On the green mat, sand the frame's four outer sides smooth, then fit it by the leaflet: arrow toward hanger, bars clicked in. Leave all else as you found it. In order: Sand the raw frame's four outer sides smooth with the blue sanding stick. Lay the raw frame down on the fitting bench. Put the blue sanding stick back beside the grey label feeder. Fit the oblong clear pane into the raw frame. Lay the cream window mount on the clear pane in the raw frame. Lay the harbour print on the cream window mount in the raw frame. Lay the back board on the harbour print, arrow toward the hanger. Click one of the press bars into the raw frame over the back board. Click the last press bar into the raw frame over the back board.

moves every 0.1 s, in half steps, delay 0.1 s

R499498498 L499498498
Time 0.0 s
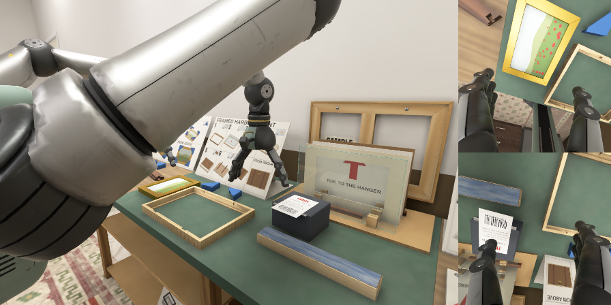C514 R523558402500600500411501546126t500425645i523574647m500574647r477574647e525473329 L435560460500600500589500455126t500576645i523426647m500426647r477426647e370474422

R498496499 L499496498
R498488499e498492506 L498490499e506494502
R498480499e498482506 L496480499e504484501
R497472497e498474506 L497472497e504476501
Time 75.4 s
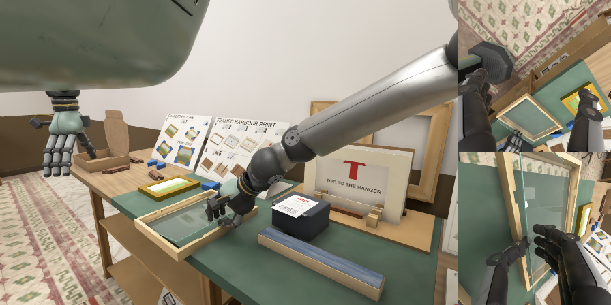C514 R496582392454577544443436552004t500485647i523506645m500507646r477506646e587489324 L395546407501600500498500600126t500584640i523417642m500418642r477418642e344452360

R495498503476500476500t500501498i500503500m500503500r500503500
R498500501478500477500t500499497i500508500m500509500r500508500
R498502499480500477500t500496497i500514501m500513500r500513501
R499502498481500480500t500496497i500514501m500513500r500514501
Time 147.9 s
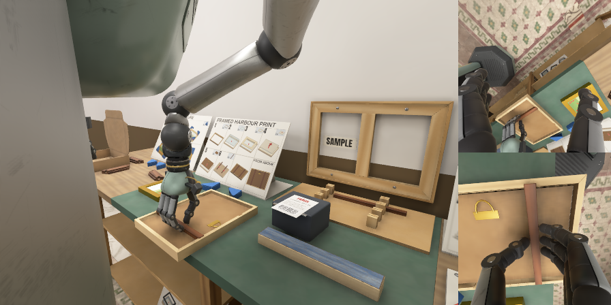C514 R469584394500600498431499428014t500484644i523516646m500515647r477516646e533475390 L396547406498600501497499600126t500584640i523418642m500417642r477418642e351449354

R485494510t500524487i500487495m500486494r500486495
Rt500514493i500493497m500491496r500492497
Rt500509496i500495499m500495498r500495499
Rt500510495i500495498m500494498r500494498
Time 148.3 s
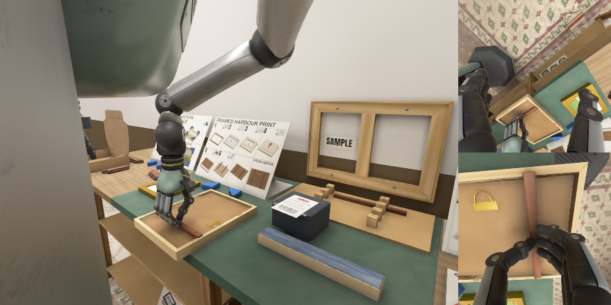C514 R467584396501600500431501428000t500492641i523510644m500510645r477510645e529475391 L396547406498600501497499600126t500584640i523418642m500417642r477418642e351449354

Rt500516491i500492496m500491496r500491496
Rt500516490i500491496m500490496
Rt500517490
Rt500518489m500490495r500490495
Ri500490496m500489495
Rt500519488
R500500500i500489495r500489495
R500506500
R501510498
R502514499
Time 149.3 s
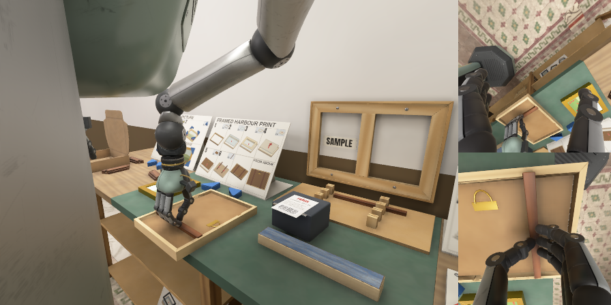C514 R467584396501600500431501428000t500492641i523510645m500510645r477510645e529475391 L396547406498600501497499600126t500584640i523418642m500417642r477418642e351449354

R502520499
R502522499
R502524499
R502526499
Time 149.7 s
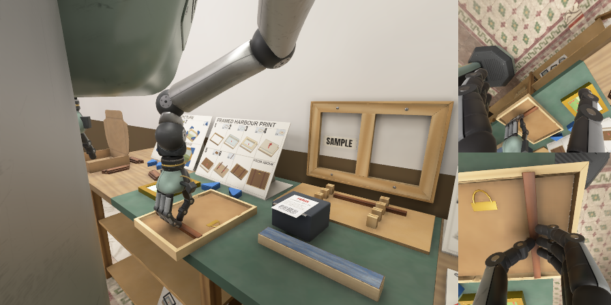C514 R467584396500600501431501428000t500492641i523510644m500509644r477509644e529475391 L396546405498600501497499600126t500584640i523418642m500417642r477418642e352449354

hold
R502528499
hold
R502526501
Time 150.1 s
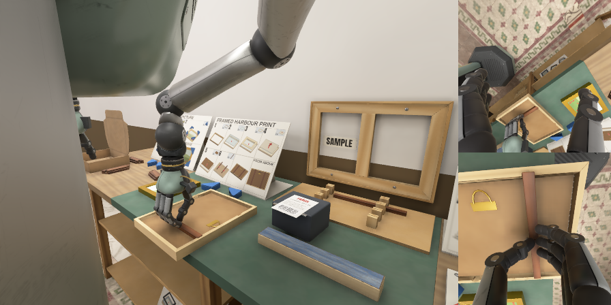C514 R466584396500600500431501428000t500492641i523509644m500509644r477509644e529476391 L396547405498600501497499600126t500584640i523418642m500417642r477418642e352450354

hold
hold
R502516501
R502506501
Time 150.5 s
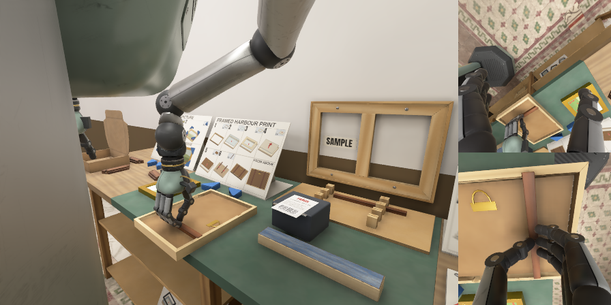C514 R466584396500600500431500428000t500491641i523509644m500509644r477509644e529476391 L396547405498600501497499600126t500584640i523418642m500417642r477418642e352450354

R502498501
R502490501
hold
hold
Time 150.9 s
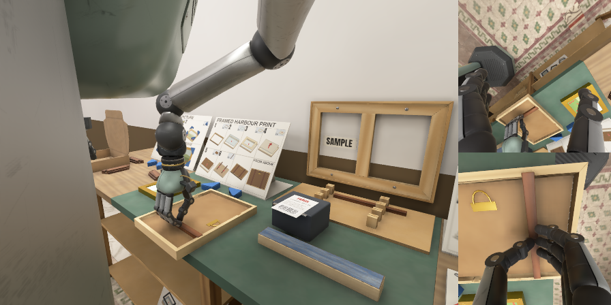C514 R466584397500600500431500428000t500491641i523509644m500509644r477509644e530475391 L396547406498600501497499600126t500584640i523418642m500417642r477418642e351450354

R502494494
hold
hold
hold
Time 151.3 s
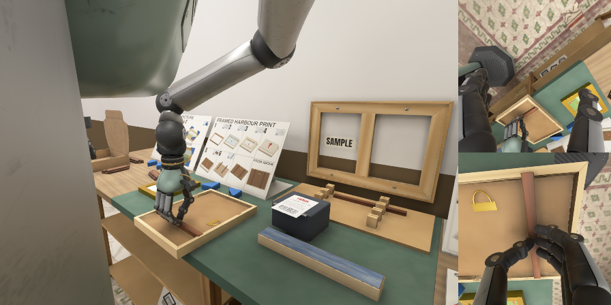C514 R467583396500600500431500428000t500491642i523508644m500508644r477508644e530475391 L396547406498600501497499600126t500584640i523418642m500417642r477418642e351449354

R501500498t500519489i500493497m500492497r500493497
Rt500506497i500501500m500501500r500501500
Rt500491502i500510502m500510502r500510502
R502494499t500485503i500513502m500513502r500513502
R505478497i500511502
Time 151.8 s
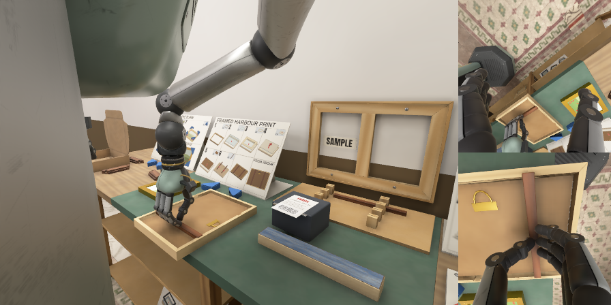C514 R467583396501600500431500428001t500492641i523511644m500511645r477511644e530475391 L396547406498600501497499600126t500584640i523418642m500417642r477418642e351449354

R509462496r500506501
R529448500
R553444505
R582454512
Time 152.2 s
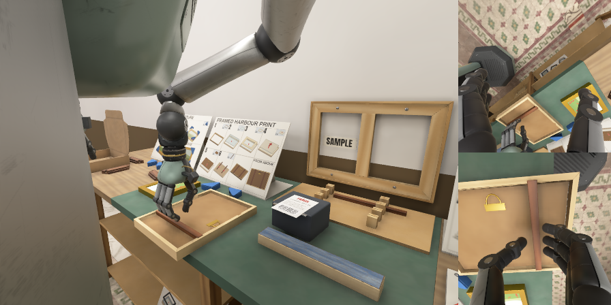C514 R469576396501600500431501428026t500477644i523521646m500521646r477521646e534471391 L396547406498600501497499600126t500584640i523418642m500417642r477418642e351449354

R607470519e592468479
R617480522e594470471
R617482522500502500500
R617482522
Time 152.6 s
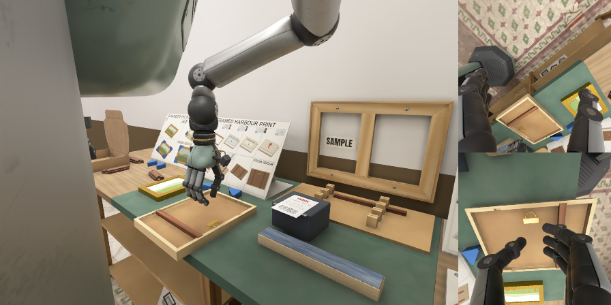C514 R491568400500600500431501428027t500477644i523522646m500522646r477521646e554463387 L396547406498600501497499600126t500584640i523418642m500417642r477418642e351449354

R615480521
R615482521
R617482522501502498500e567482449
R616480524e558480450
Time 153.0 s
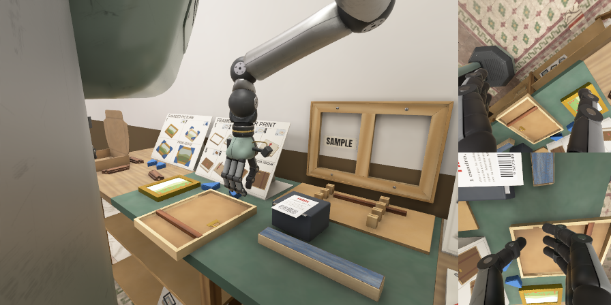C514 R516565405500600500430500429027t500477644i523522646m500522646r477521646e575460375 L396547406498600501497499600126t500584640i523418642m500417642r477418642e351450354

R614480523e552486451
R614482523e546492451
R617482522e537492452
R615488521501502498500
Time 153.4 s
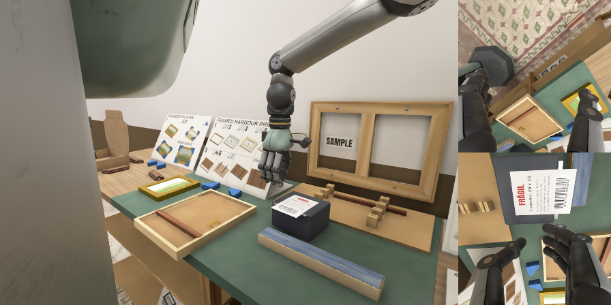C514 R542561411500600500429500429027t500477644i523522646m500522646r477521646e587456363 L396547406498600501497499600126t500584640i523418642m500417642r477418642e351450354

R616494524
R617504522
R615512521
R615522521
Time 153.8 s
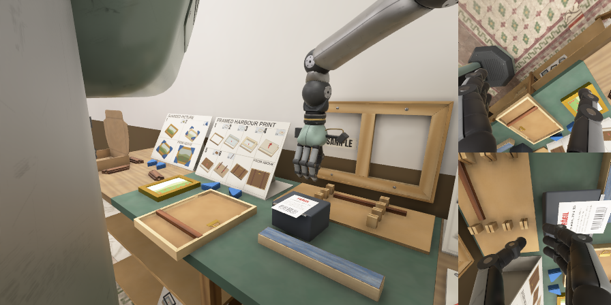C514 R568560416500600500429500430027t500477644i523522646m500522646r477521646e594456355 L396547406498600501497499600126t500584640i523418642m500417642r477418642e351449354

R610530522e491506516
R608538521501502498500
R605538520
R592536514
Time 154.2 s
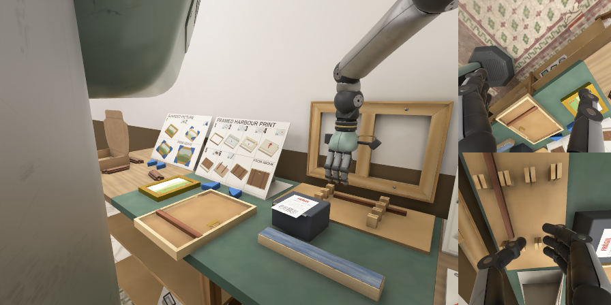C514 R593567421500600499428500430027t500477644i523522646m500522646r477521646e593458356 L396547406498600501497499600126t500584640i523418642m500417642r477418642e351450354

R576528512501500496500
R554518507
R532510505
R514504502
